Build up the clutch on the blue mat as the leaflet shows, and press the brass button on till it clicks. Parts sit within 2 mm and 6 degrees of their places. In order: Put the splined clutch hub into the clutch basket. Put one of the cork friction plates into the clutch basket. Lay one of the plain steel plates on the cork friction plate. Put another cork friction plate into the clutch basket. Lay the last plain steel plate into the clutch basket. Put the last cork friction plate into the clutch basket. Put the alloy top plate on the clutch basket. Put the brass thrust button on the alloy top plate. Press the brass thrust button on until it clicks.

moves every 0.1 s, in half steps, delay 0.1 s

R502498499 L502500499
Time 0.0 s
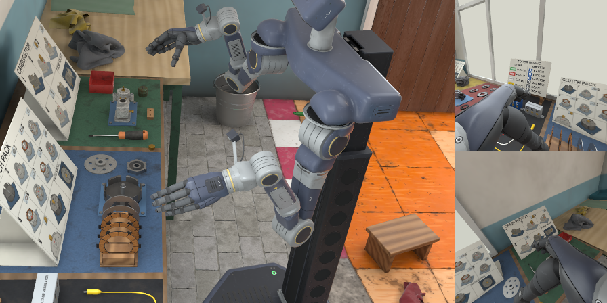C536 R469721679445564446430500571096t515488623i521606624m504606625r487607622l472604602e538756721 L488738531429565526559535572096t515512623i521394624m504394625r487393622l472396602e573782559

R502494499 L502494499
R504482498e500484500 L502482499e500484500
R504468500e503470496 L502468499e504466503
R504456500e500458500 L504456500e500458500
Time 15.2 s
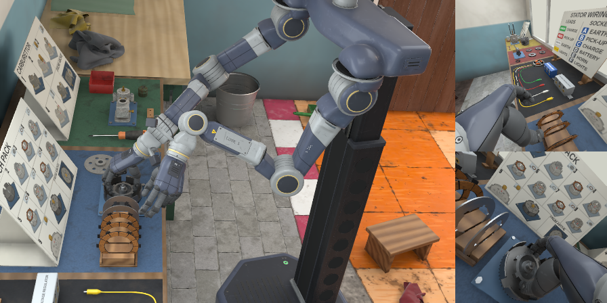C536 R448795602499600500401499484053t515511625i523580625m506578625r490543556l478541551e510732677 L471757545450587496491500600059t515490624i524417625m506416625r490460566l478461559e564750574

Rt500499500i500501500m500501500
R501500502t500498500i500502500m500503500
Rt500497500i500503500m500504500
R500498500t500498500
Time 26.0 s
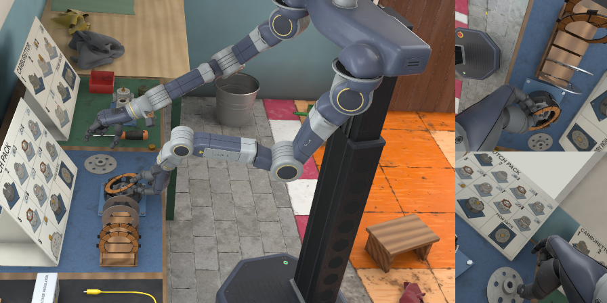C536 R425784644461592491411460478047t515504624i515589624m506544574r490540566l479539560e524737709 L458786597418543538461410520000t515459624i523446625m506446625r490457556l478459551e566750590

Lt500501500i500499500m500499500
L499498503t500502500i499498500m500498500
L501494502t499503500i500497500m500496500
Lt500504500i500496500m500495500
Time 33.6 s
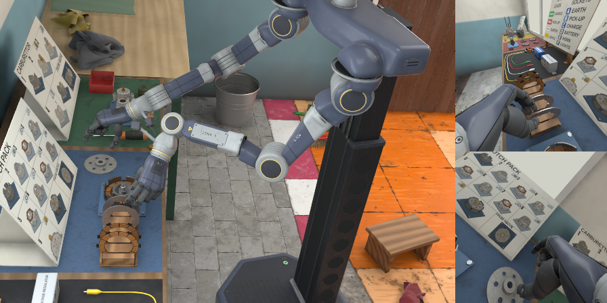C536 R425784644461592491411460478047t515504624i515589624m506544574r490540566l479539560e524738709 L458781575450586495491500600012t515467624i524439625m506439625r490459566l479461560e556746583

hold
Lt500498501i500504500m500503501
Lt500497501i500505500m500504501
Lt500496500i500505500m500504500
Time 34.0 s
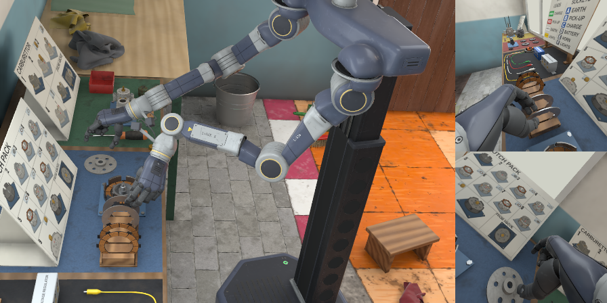C536 R425784644461592491411460478047t515504624i515589624m506544574r490540566l479539560e524738709 L458781575450586495491500600010t515466624i524441625m506440625r490459566l479461560e556746583

Lt500495500i500505500m500506500
Lt499495500i500505500m500505500
Lt499496500i500505500m500505500
L502498499t500498500i500503500m500502500
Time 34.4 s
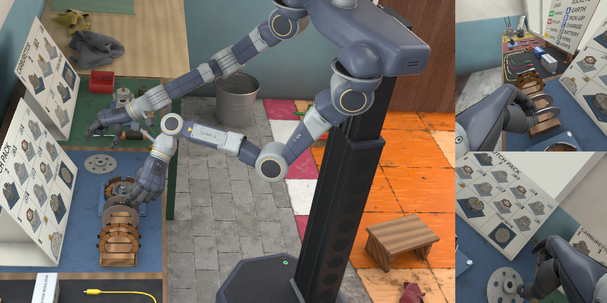C536 R425784644461592491411460478047t515504624i515589624m506544574r490540566l479539560e524738709 L458781575450586495491500600000t515462625i524447626m506446626r490459566l479461560e556746583

Lt501492497i499504498m500504498l500499499
Lt502484494i498507497m500507496r500500497l501500498
Lt502479491i497509496m499509495l501500497
Li497509496r500500497l501500497
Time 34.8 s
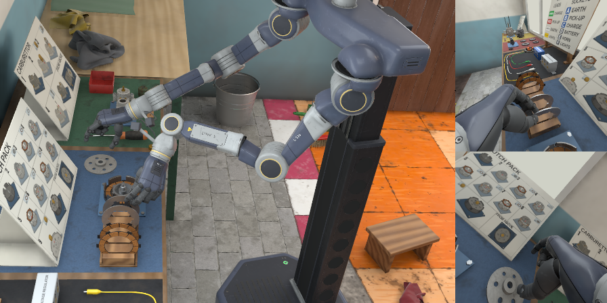C536 R425784644461592491411460478047t515504624i515589624m506544574r490540566l479539560e524738709 L458781575450586495491500600000t515460624i524448626m506447625r490459564l479461558e556746583

Lt502480492i497511496m499510495r500500497
Lr500500497l500500497
L502486499
L502464499t503480492r500500497l500500498
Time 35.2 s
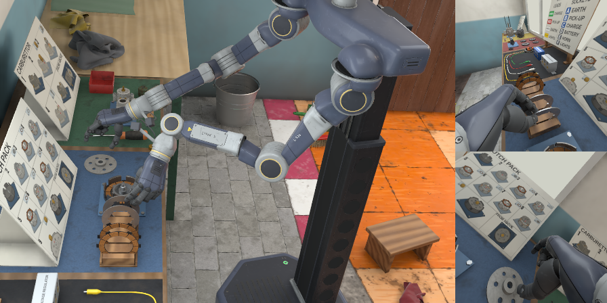C536 R425784644461592491411460478047t515504624i515589624m506544574r490540566l479539560e524738709 L458781575450586495491500600000t515460624i523448626m506448625r490460561l479461555e556745583

L503448501505498502500l500499498
L504442503513494503500
L504450507520490504500r500499498l500499498
L503464510526486507500
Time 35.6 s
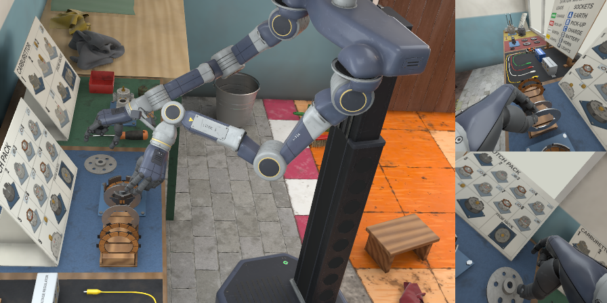C536 R425784644461592491411460478047t515504624i515589624m506544574r490540566l479539560e524738709 L458770576449586499487493599000t515460624i523448626m506448625r490460558l479460553e555745583

L504476512530484507500
L503482514530484505500r499499499l500499499
L504488516530484505500
L504492518530484505500
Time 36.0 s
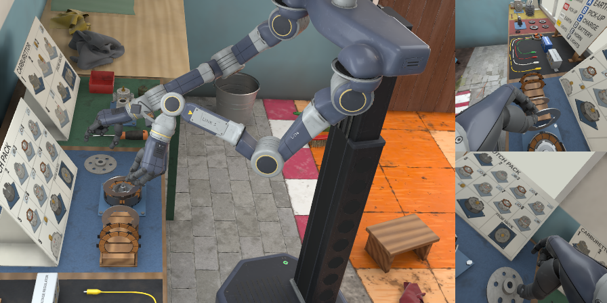C536 R425784644461592491411460478047t515504624i515589624m506544574r490540566l479539560e524738709 L458765580444582511477471593000t515460624i523448626m506448625r490458557l478459551e552743585

L505494520530484507500r500499499l500499500
L504496521530484507500
L504500521530484505500
L504502522530484505500
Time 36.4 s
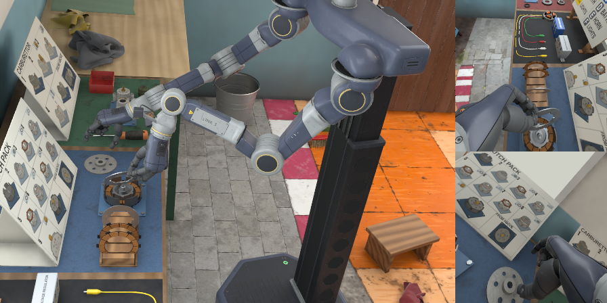C536 R425784644461592491411460478047t515504624i515589624m506544574r490540566l479539560e524738709 L458764585438575522467449580000t515460624i523448626m506448625r490457556l478458551e552743587

L506506521530484507500
L506510521530484507500
L505512520530486507500
L504514521530486507500
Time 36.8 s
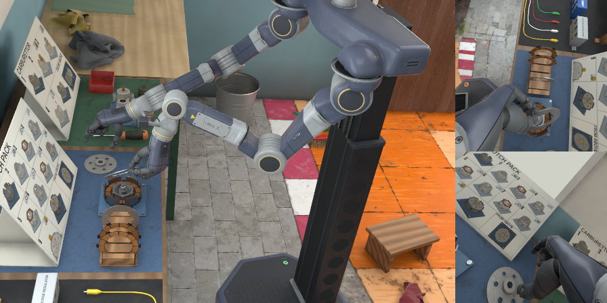C536 R425784644461592491411460478047t515504624i515589624m506544574r490540566l479539560e524738709 L458766590431566531462431562000t515460624i523448626m506448625r490457556l478458551e554744589

L504518518530484505500
L504520518530484505500
L504522518530484507500
L505528515530484507500
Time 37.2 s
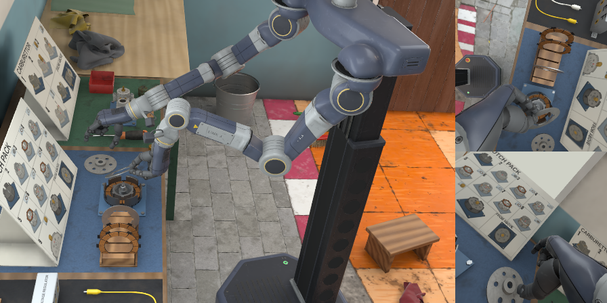C536 R425784644461592491411460478047t515504624i515589624m506544574r490540566l479539560e524738709 L458770595424555536459418539000t515460624i523448626m506448625r490457556l478458551e558746590

L505532511527486504500
L505534506520490504500
L504528503511494504500
L503512501505498502500
